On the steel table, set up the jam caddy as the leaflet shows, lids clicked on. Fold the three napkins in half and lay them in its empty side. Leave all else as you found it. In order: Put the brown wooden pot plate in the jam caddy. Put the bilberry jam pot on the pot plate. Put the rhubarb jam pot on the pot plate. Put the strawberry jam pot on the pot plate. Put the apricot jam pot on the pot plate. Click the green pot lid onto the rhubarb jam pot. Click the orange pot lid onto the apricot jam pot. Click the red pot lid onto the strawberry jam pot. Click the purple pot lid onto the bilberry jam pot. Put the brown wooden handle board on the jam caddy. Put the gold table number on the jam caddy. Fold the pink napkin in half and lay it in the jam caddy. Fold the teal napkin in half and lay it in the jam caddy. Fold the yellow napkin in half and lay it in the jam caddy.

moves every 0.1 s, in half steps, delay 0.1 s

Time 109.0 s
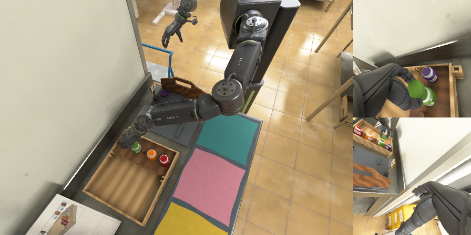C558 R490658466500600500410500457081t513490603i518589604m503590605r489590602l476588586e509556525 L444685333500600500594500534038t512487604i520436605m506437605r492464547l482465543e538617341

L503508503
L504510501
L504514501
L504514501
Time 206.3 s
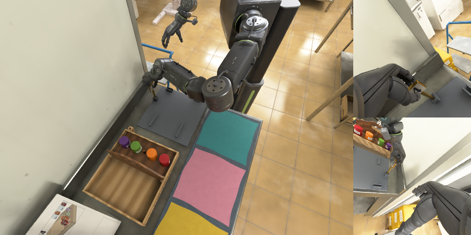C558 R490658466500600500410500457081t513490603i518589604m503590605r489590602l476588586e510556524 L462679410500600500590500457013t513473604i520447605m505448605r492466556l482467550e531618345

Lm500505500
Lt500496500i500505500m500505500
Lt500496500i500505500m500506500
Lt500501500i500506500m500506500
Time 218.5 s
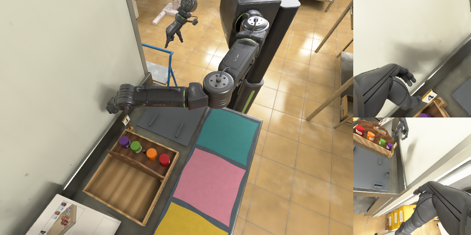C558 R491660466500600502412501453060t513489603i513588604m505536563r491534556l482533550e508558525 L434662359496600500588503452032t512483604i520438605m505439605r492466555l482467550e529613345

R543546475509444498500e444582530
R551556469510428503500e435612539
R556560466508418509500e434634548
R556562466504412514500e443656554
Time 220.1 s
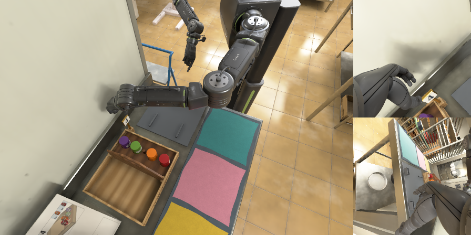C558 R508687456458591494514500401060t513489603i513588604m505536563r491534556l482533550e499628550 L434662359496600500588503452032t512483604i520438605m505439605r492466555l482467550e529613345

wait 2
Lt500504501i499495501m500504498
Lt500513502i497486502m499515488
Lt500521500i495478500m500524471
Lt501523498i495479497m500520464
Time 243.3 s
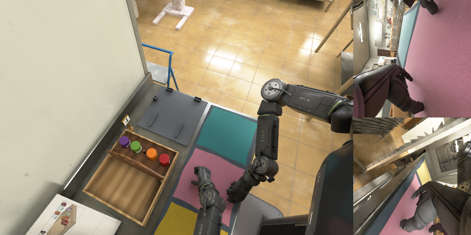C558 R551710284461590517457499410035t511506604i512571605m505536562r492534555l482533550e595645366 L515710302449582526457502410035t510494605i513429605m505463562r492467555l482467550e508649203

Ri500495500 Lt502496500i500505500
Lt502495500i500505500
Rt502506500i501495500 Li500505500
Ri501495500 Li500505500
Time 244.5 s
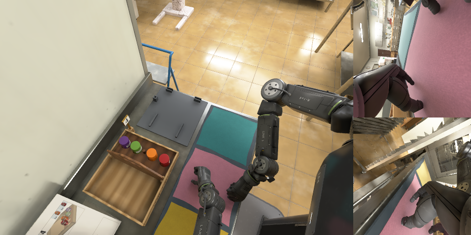C558 R551710284461590517457498410024t511512605i512560606m505536562r492534555l482533550e596646366 L515710302449582527457503410025t510490605i512442606m505464562r492467555l482467550e508649203

Rt502506499i501491499 Li501506500
Rt502506500i501491499 Lt502494500i501508500
Lt502494500i501509499
Rt501505500i501491499 Li502510499
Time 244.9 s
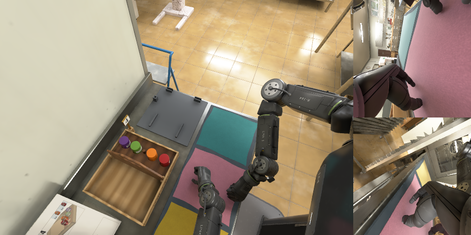C558 R551710284461590517457498410018t511515605i512557606m505536562r492534555l482533550e596646366 L515710302449582527457503410018t511486604i512446607m505463562r492467555l482467550e508649203

Rt501506500i501491499 Lt502494500i502511498
Rt501507500 Li502512498
Rt501507500i501491499 Lt501494500i502512498
Rt501507500i501490499 Lt501494500i502511498
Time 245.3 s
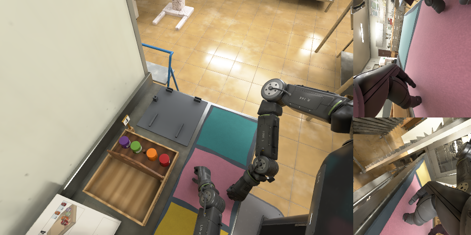C558 R551710283461590516457498410012t511520605i513553607m505536562r492534555l482533550e596646366 L515710302449581527457503410012t512482605i513450607m505463562r492467555l482467550e508649202

Rt501507500i501490499 Lt501493500i501510497
Rt501506500i502489498 Lt501493500i501507498
Rt501507499i502488497 Lt501493500
Rt501507499 Lt501493499
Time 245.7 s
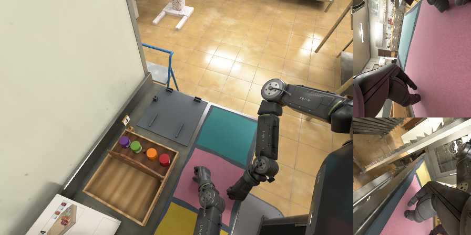C558 R551710284461590517457498410002t511526605i514544606m505536562r492534555l482533550e596646366 L515710303449582527457503410004t511476605i514456606m505463562r492467555l482467550e508649203

Rt502507500 Lt502492499
Rt502507500 Lt502493499
Rt502508499 Lt501495500
Rt502510499 Lt501496500
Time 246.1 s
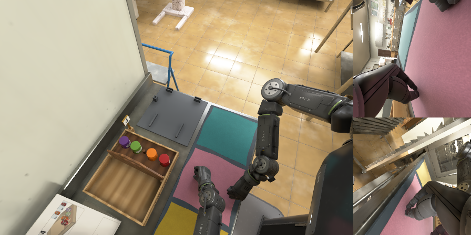C558 R551710284461590517457498410000t511529606i515539604m505536562r492534555l482533550e596645366 L515710303449581527457503410000t512469604i514457606m505463562r492467555l482467550e508649203

Rt502510499 Lt501496500
Rt502510499 Lt501495500
Rt503508498i501496499 Lt501494500i501502499
Rt504514496i502491496m500500498r500500499l500500499 Lt501494500
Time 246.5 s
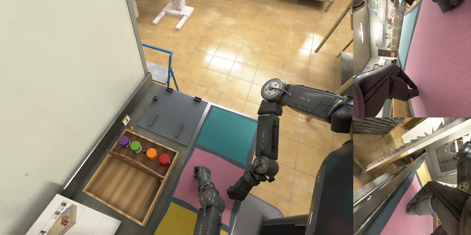C558 R551710284461590517457498410000t510533606i515540605m505536562r492534555l482533550e596645366 L515710302449582527457503410000t512467605i514457606m505463562r492467555l482467550e508649203

Rt504518494i502487494m500500497r500500497l500500498 Lt501493499
Rl501500498 Lt502492497i501508497m500500499
Rm500500497l501500498 Lt502486495i502514495m500500497r500500498l501500498
Rm500500497r500500498l501501498 Lt502484495i502515494
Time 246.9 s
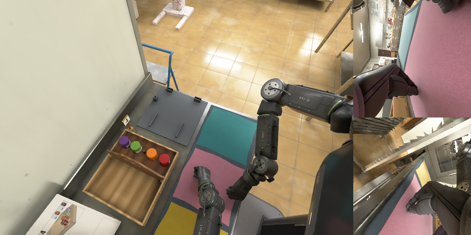C558 R550710284461590517457498410000t508536605i516539604m505537559r492534553l482533548e596646366 L515710302449582527457503410000t511465605i514457605m505463562r492467555l482467550e508649203

Rr500500498l500500498 Li503515494m500500497r500500497
Rm500500497r500500498l500500498 Lt503485495m500500497l501500498
Rr500500498l500500498 Lr500500498
Rm500500498r500500498 Lm500500497r500500498l500500498
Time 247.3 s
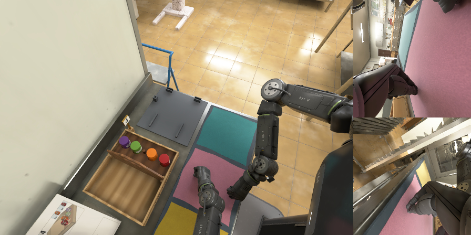C558 R551710284461590517457498410000t508536605i516539604m505537557r492534551l482533546e596646366 L515710302449582527457503410000t510464605i514458605m505463559r492467552l483467548e508649202

Rm500500498r500500498l500501498 Lr500500498l500500498
Rr500501498 Lm500500497r500500498l500500498
Rm500501498 Lr500500498l500500498
Rl500501499 Lm500500498l500499498
Rr499501499 Lm500500498r499499498
Lm500499498
Rr499501499 Ll500499499
Lr500499499
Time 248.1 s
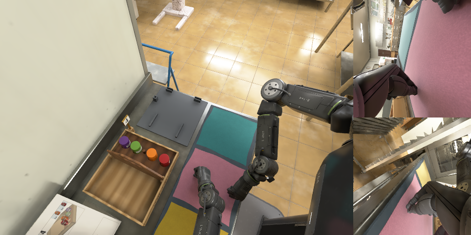C558 R551710284461590517457498410000t508536605i516539604m505538553r491536547l482535543e596646366 L515710302449582527457503410000t510463605i514457605m505462553r492465547l482465543e508649203

Rr500501500
Lr500499500
Lr500499500
hold
Lr500499499
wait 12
R502496501 L499496498
R502488501 L499488498498500501500
R502488501
L502490499
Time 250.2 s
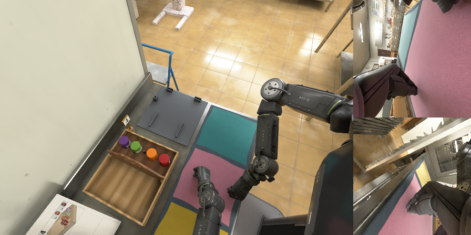C558 R551709284461591517457498410000t508536605i516539604m505538553r491536547l482535543e596645366 L514709302449582527457502410000t509464605i514458605m505462553r492464547l482465543e508648202

hold
hold
Rt504501500i498503501m500499503r500499503l500499502 Lt503499499i500499500m500501502r500501502l500500502
Rt504500500i499503501m500499505r500498505l501498504 Lt503500499m500501505r500501505l500501504
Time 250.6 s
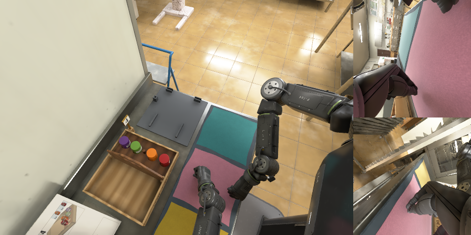C558 R551708284461591517457498410000t508536605i515540605m505538553r491536547l482535543e595645366 L514708302448582526457502410000t510465605i514458605m505462553r492464547l482465543e507647202

Rm500499507r500498506l501498505 Lt503498499i501501500m500501507r500501506l500502505
Rt503497500i500505501 Lt501502500i500498501m500500505
Rt502480502i499522503m500500503l500500502 Lt501520503i499481503m500500504r500501502l500501503
Rt502462499i498540500m500500502r500500502l500500501 Lt501539500i499462500m500500503r500501502
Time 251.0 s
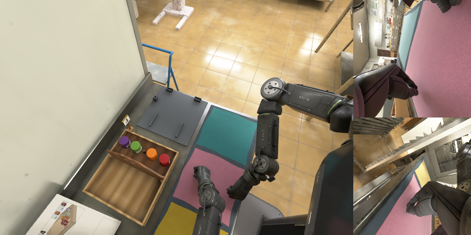C558 R551708284461591517457498410000t511530606i514547606m505536560r492534553l482533548e595645366 L514708302449582526457502410000t511469606i514452607m505463560r492466553l482467548e507647202

Rt501459497i499543497m500500502l500500502 Lt501542497i499459497r500501502
Rt501472496i499529495r500500502 Ll501500501
Lt501514497r500500501
hold
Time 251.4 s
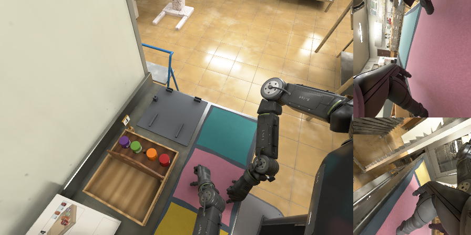C558 R551708284461591517457498410057t512491604i513585605m505536562r492534555l482533550e595645366 L514708302449582526457502410059t512510604i513412604m505463562r492467555l482467549e507648202

Ll500500501
Lr500500501
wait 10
R502504499 L502504501
R501508498 L502508501
R501512498 L502512501
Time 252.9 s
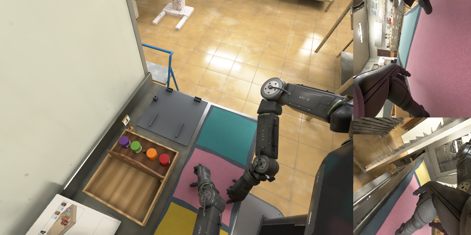C558 R551709284461591517457498410059t512490603i513585605m505536562r492534555l482533550e596645366 L514709302449582526457502410061t513511603i513411604m505463562r492467556l482467550e507648203

R500512500 L501512498
L501508498
hold
hold
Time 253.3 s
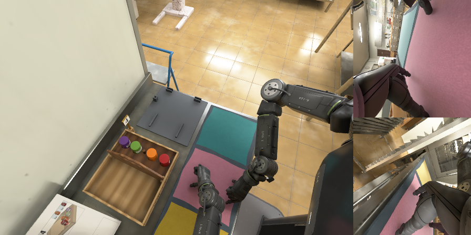C558 R551710284461590517457498410059t512490603i513585605m505536562r492534555l482533550e596646366 L514710302448582526457502410061t512511603i513411604m505463562r492467556l482467550e508649203

hold
R502502501t502500500i501504498
Rt501509502i500497500 Lt501491502i500508502
Rt501514501i500491500 Lt501486502i500514502
Rt501515501i500489500 Lt501491502i500508502
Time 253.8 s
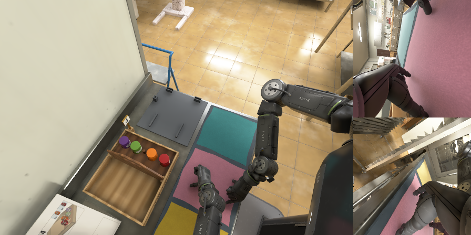C558 R551710284461590517457499410057t511491603i512584605m505536562r492534555l482533550e596646366 L514710302448582526457502410058t511509603i513414605m505463562r492467556l482467550e508649203

Rt502507501 L500502500t502491502i501508502m500500499r500500499l500500499
Rt502507501i501496500 Lt502487501i501511501m500500497r500500497l501500498
Ri500497501 Lt502486501i501512501
Rt503511501i501493501m500500499r500500499l500500499 Lm500500497l501500498
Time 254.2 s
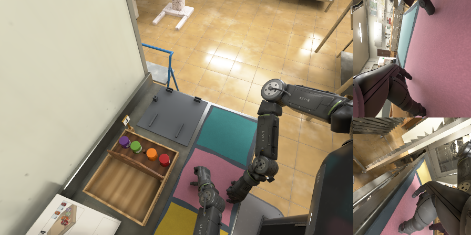C558 R551710284461590517457499410044t510499604i512576605m505536562r492534555l482533550e596646366 L514710302448581526457502410041t510498605i512425606m505463560r492467554l483467549e508649203

Rt503515500i501488500m500500497r500500497l500500498 Lt503491500i501508500m500500497r500500498l501500498
Rt503515500i501488500l501500498 Lt503493500i501508500r500500498
Rm500500497l501500498 Lt503493500m500500497r500500498l500500498
Rt503511499i501491499m500500497r500500498l501501498 Lt503492500i501508500r500500498l500500498
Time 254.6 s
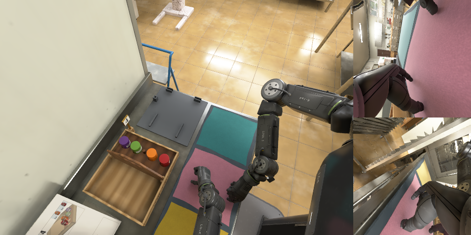C558 R551710284461590517457498410031t510509604i512568606m505537559r492534553l482533548e596646366 L514710302448581527457502410035t510493605i512428606m505463557r492467551l483467547e508649203

R500504500t503508500i501494499r500500498 Lt503492499i501509499m500500498r500500498l500500498
Rm500500497r500500498l500500498 Lm500500498r500500498
Ri501496500r500500498l500500498 Lt503492499i501509499m500500498r500499498l500499498
Rt502503500i500498500m500500499r500501499l500500499 Lt503493500m500499498l500499499
R502504499i500499500m500500501r500501500l500500501 L501504496t503495500m500499500
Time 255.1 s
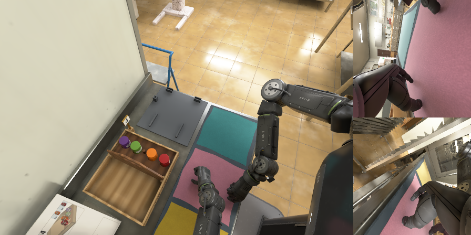C558 R551710284461590517457498410025t510513604i513564605m505537556r492534550l482533545e596646366 L514710302448581527457502410026t510487604i512434605m505463554r492466549l482467544e508649203

R505504497m500500503r500500502 L503504497i501504500m500500502r499499501l500499501
R507504496t503503500l500500502 L507504496t503505500i501495500m500501503r499499502
R509504496m500500503r500500502l500500502 L510504495m500501504l500500502
R512504495 L512502493i501494500r500500502l500501502
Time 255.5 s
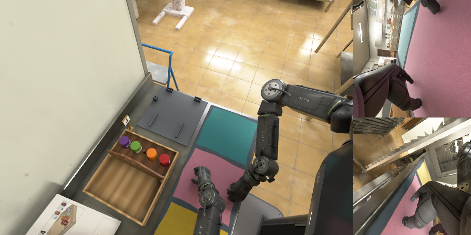C558 R551710284461590517457498410025t509512604i512564605m505537558r492534552l482533546e596646366 L515710302448581527457502410025t510486604i512435605m505463555r492465549l482466545e508649203

R512502493r500500501 L512502493t503505500m500500503r500501502l500501502
R512502493m500500501r500500501 L512502493r500501502l500500502
R512502495l500500501 L512502495m500500502r500500502
R509502496m500500501 Lt503502501
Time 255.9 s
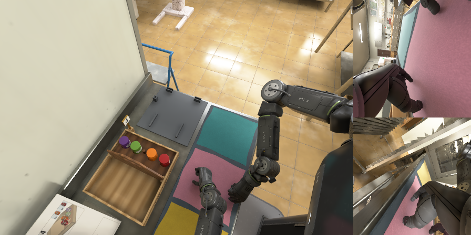C558 R552710283461590517457498410024t509514604i512564605m505536560r492534553l482533548e597647365 L516710301448581527457502410032t509491604i512430605m505463559r492466552l482467547e509650202

Li501499500l501500501
L505502497m500500501r500500501
hold
hold
hold
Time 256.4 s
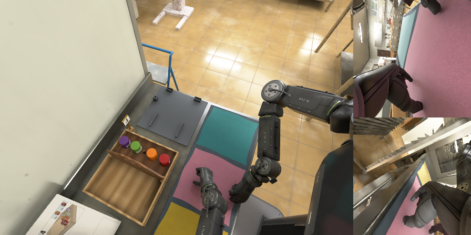C558 R553710283461590517457498410023t509514604i512564605m505536561r492534553l482533549e597647365 L517710301448581526457502410033t509492604i512429605m505463560r492466554l482467548e509650202

R507502496
R512502495
R514502494
R514502494
R514502494
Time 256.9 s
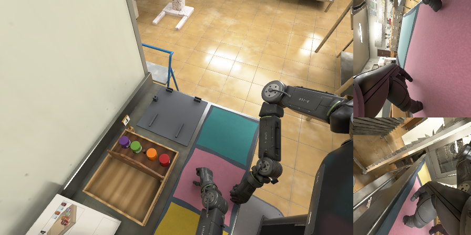C558 R554710282461590517457498410023t509515604i512564605m505536561r492534553l482533549e598648365 L517710301448581526457502410033t509492604i512429605m505463560r492466554l482467548e509650202

R514502494
hold
hold
hold
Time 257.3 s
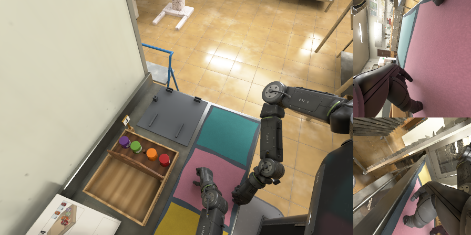C558 R556710281461590517457498410023t509515604i512564605m505536561r492534553l482533549e598649365 L517710301448581526457502410033t509492604i512429605m505463560r492466554l482467548e509650202

hold
R507502498
R512502495
R514502494
R514502494
hold
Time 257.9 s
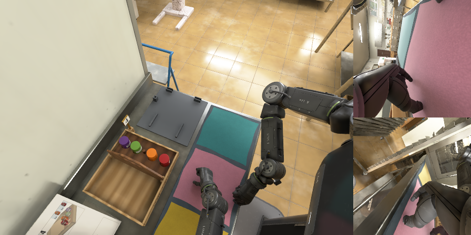C558 R557710281461590517457498410022t509515604i512564605m505536561r492534553l482533549e599650365 L517710301448581526457502410033t509492604i512429605m505463560r492466554l482467548e509650202

hold
hold
hold
R507502496
R512502495
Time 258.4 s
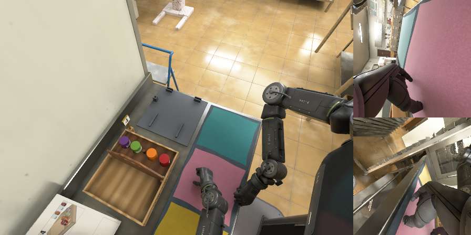C558 R558710281461590517457498410022t509515604i512564605m505536561r492534553l482533549e599650365 L517710301448581526457502410033t509492604i512429605m505463560r492466554l482467548e509650202

R514502494e497502497
R514504494
R512502495
hold
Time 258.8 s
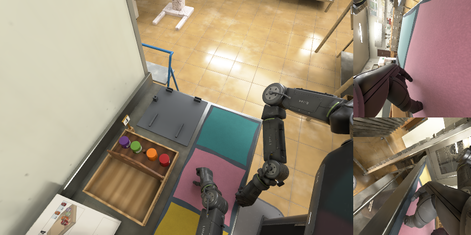C558 R559710280461590517457498410022t509515604i512564605m505536561r492534553l482533549e599650364 L517710301448581526457502410033t509492604i512429605m505463560r492466554l482467548e509650202

hold
hold
Rt503492501i500508501r500500501
hold
R502498499 L502498499
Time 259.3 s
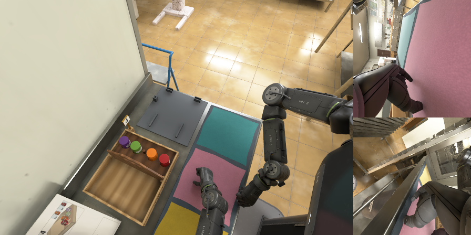C558 R560710280461590517457498410025t509514604i512566605m505536561r492534554l482533549e599650364 L517710301448581526457502410033t509492604i512429605m505463560r492466554l482467548e509650202

R500488500t503494500i501504500 L502490499
R497476503499500498500 L501480498
R490468505498500493500t501497500i500502500m500500502r500499501l500500501 L497468497t502502500i500498500m500500502r500500502l500500501
R485470508496500486500 L492460493
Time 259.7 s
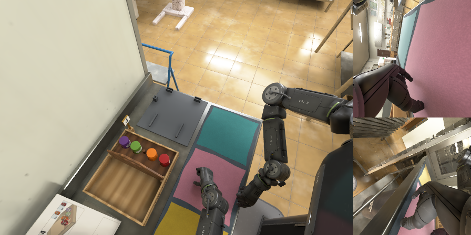C558 R559708280462591516457498410034t512507605i513572606m505536561r492534554l482533549e598648365 L517708301448582526457502410034t512493605i512429605m505463560r492466554l482467548e508648201

R478478510492498479500 L482458491
R474486511489498474500 L476458489l500501501
R469492512487500471500 L472458488
R469494514486500469500 L473458486
